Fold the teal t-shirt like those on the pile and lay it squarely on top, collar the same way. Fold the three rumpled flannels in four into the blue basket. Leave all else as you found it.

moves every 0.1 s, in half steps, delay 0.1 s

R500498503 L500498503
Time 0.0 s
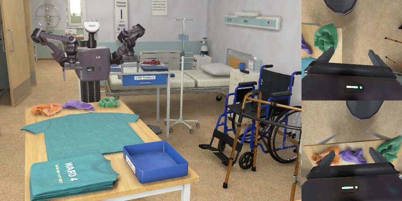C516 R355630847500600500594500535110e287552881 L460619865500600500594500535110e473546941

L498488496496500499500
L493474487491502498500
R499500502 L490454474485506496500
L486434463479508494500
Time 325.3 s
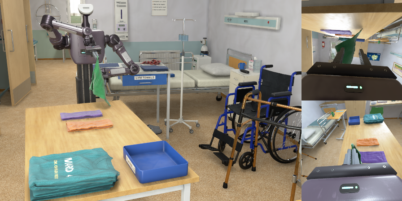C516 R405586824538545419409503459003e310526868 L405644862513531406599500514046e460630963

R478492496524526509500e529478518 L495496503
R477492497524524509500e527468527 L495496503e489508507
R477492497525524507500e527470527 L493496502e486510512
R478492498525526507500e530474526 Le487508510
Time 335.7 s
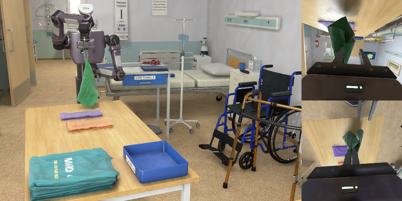C516 R386589821501600496594501535003e328519877 L394632847523532408597500524046e430642955

R500500503502514497500 L499494489e476502499
R499498504501508498500 L499496494500498500500e479502504
Le484502508
hold
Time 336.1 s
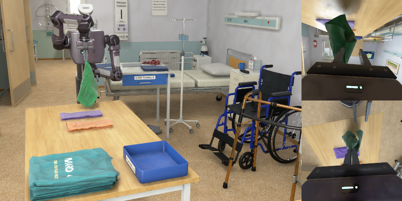C516 R386589821502600497596499527003e328519876 L394631844525531408596500526046e424643955

R500500503
R500500503500502500500 L499498502
hold
hold
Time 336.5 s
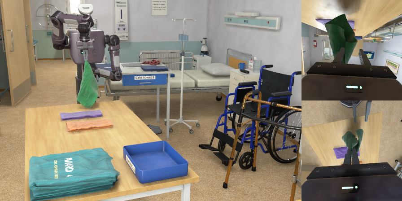C516 R386589821502600497597499526003e328519876 L394631845525531408596500526046e423643955

hold
hold
L500498503
hold
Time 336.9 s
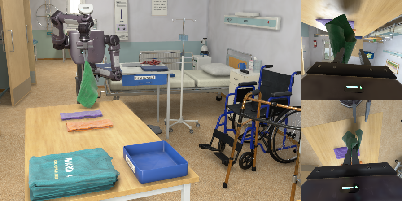C516 R386589821502600497596499526003e328519876 L394631845525531408596500526046e423643955

R501498506
hold
hold
R499500502
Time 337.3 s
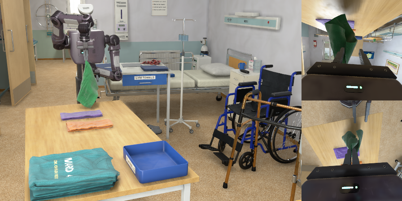C516 R386589822502600497596499526003e328519876 L394631845525531408596500526046e423643955

hold
hold
hold
hold
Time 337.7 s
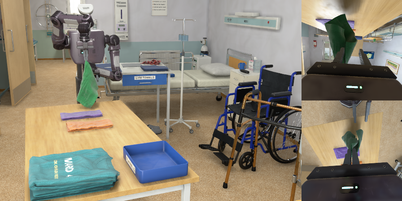C516 R386589821502600497596499526003e328520876 L394631845525531408596500526046e423643955

hold
R499498504
hold
hold
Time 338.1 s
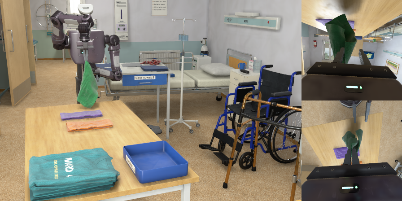C516 R386589822502600497596499526003e328519876 L394631845525531408596500526046e423643955

hold
hold
hold
hold
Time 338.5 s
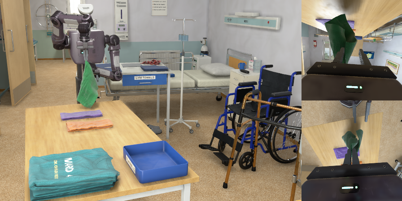C516 R386589822502600497596499526003e328519876 L394631845525531408596500526046e423643955

hold
hold
hold
hold
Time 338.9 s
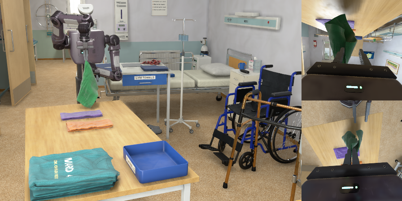C516 R386589822502600497596499526003e328519876 L394631845525531408596500526046e423643955

hold
hold
hold
hold
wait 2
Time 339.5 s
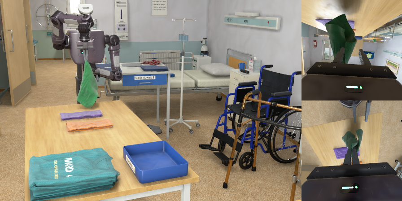C516 R386589822502600497596499526003e328519876 L394631845525531408596500526046e423643955

hold
hold
hold
hold
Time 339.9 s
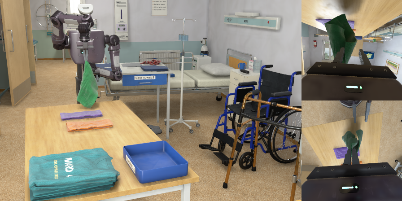C516 R386589822502600497596499526003e328519876 L394631845525531408596500526046e423643955

hold
hold
L500498497500500500516e493502502
L499498492e486502502
L500500487e484502500
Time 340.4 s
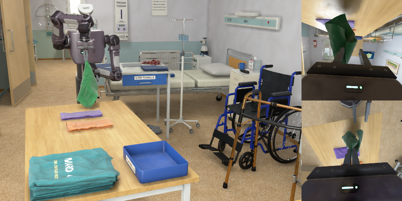C516 R386589822502600497596499526003e328519876 L394631844525531408597500526046e422643956

L501500483e486500499
L503502480e492500494
L503500480
L505502481
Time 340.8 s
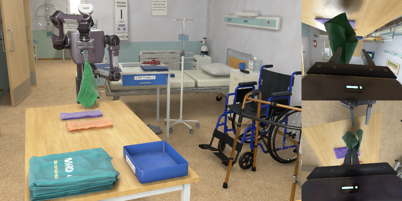C516 R386589822502600497596499526003e328519876 L394631840525531408596500526062e419643955

L505504481
L505504481
L506506482
L505506484
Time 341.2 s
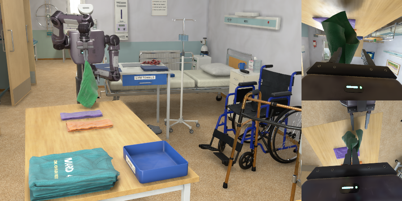C516 R386589822502600497596499526003e328520876 L395632835525531408596500526062e419642953

L505506484
L505504487
L505504491
L501500496
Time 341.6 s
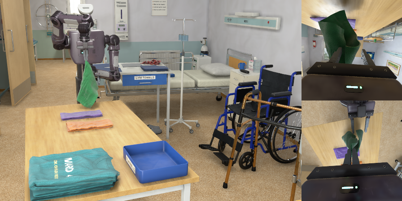C516 R386589822502600497596499526003e328519876 L397634831525531408596500526062e419642951

L500498500
hold
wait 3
L500500503499500502460
L500500503499500502460
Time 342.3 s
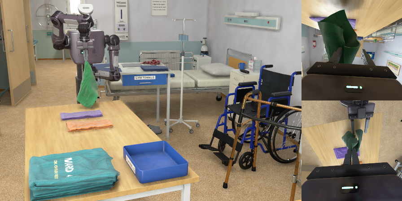C516 R386589822502600497596499526003e328519876 L397634830525531408596500526062e420642951

L500498503500500500460
hold
L499498502500500500460
L499498502500500500490
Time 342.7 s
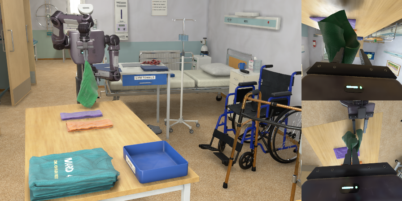C516 R386589822502600497596499526003e328519876 L397634830525531408596500526041e420642951

L500498503498500499490
L500498503498500499490
L500498503500500500492
L499498502500500500490
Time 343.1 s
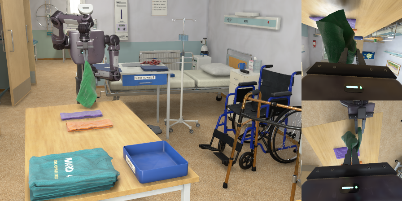C516 R386589822502600497596499526003e328519876 L397634830525531408596500526031e420642951

L499498502500500500490
L500498503500500500495
L500498503500500500493
L500500503500500500490
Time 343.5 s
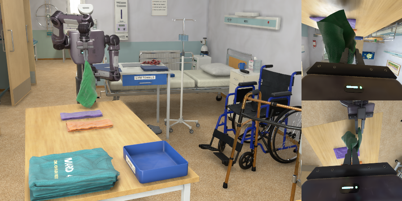C516 R386589822502600497596499526003e328519876 L397634830525531408596500526021e420642951

L500500503500500500492
L500498503500500500495
L500498503500500500495
L500498503500500500495
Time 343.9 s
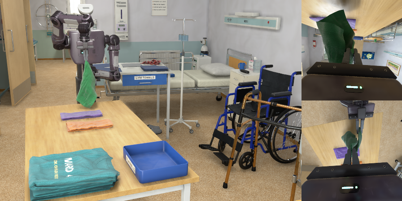C516 R386589822502600497596499526003e328519876 L397634830525531408596500526011e420642951

hold
hold
hold
L499498502
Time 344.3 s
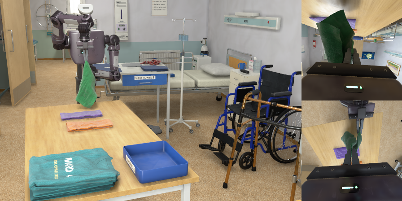C516 R386589822502600497596499526003e328519876 L397634830525531408596500526005e420642951

L499498502500500500490
hold
hold
hold
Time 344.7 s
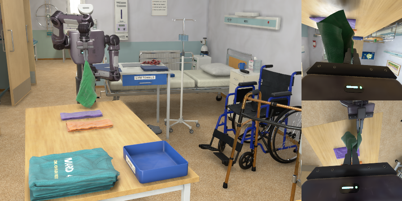C516 R386589822502600497596499526003e328519876 L397634830525531408596500526005e419642951

hold
hold
hold
hold
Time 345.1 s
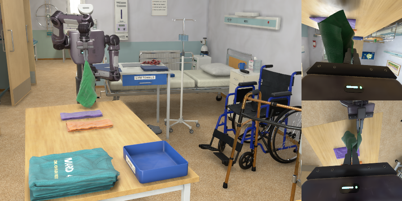C516 R386589822502600497596499526003e328519876 L397634830525531408596500526005e419642951

hold
hold
hold
hold
